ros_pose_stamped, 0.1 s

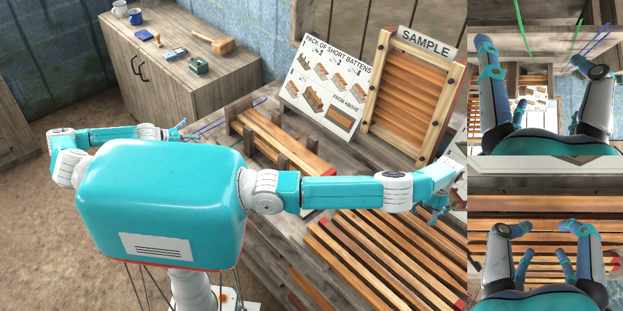R 237 -785 931, 1 1 -100, -100 -3 -1, 57, tips 0 -35 123, 35 0 123, 0 35 123, -35 0 123. L 496 95 932, 56 -53 -64, 16 82 -54, 100, tips 0 57 123, 90 0 114, 0 -57 123, -90 0 114. Base. Camera -686 -356 2093, 69 16 -71, 16 -98 -6
right_pose: {position: {x: 0.2367, y: -0.7855, z: 0.9306}, orientation: {x: -0.719, y: 0.695, z: -0.001, w: 0.005}}
right_gripper: {position: 0.0565}
right_thumb: {thumb_x: 0.0000, thumb_y: -0.0347, thumb_z: 0.1229}
right_index: {index_x: 0.0350, index_y: 0.0000, index_z: 0.1232}
right_middle: {middle_x: 0.0000, middle_y: 0.0352, middle_z: 0.1234}
right_ring: {ring_x: -0.0353, ring_y: 0.0000, ring_z: 0.1228}
left_pose: {position: {x: 0.4962, y: 0.0946, z: 0.9317}, orientation: {x: -0.010, y: 0.905, z: -0.297, w: 0.306}}
left_gripper: {position: 0.1002}
left_thumb: {thumb_x: 0.0000, thumb_y: 0.0570, thumb_z: 0.1229}
left_index: {index_x: 0.0900, index_y: 0.0000, index_z: 0.1138}
left_middle: {middle_x: 0.0000, middle_y: -0.0566, middle_z: 0.1232}
left_ring: {ring_x: -0.0896, ring_y: 0.0000, ring_z: 0.1142}
base: {forward: 0.0000, left: 0.0000, turn_left: 0.000}

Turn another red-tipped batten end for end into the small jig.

right_pose: {position: {x: 0.2235, y: -0.7956, z: 0.9064}, orientation: {x: -0.719, y: 0.695, z: 0.000, w: 0.005}}
right_gripper: {position: 0.0569}
right_thumb: {thumb_x: 0.0000, thumb_y: -0.0349, thumb_z: 0.1229}
right_index: {index_x: 0.0353, index_y: 0.0000, index_z: 0.1233}
right_middle: {middle_x: 0.0000, middle_y: 0.0355, middle_z: 0.1234}
right_ring: {ring_x: -0.0354, ring_y: 0.0000, ring_z: 0.1227}
left_pose: {position: {x: 0.4961, y: 0.0941, z: 0.9316}, orientation: {x: -0.010, y: 0.905, z: -0.297, w: 0.306}}
left_gripper: {position: 0.0998}
left_thumb: {thumb_x: 0.0000, thumb_y: 0.0565, thumb_z: 0.1227}
left_index: {index_x: 0.0940, index_y: 0.0000, index_z: 0.1102}
left_middle: {middle_x: 0.0000, middle_y: -0.0563, middle_z: 0.1230}
left_ring: {ring_x: -0.0932, ring_y: 0.0000, ring_z: 0.1113}
base: {forward: 0.0000, left: -0.0001, turn_left: 0.000}
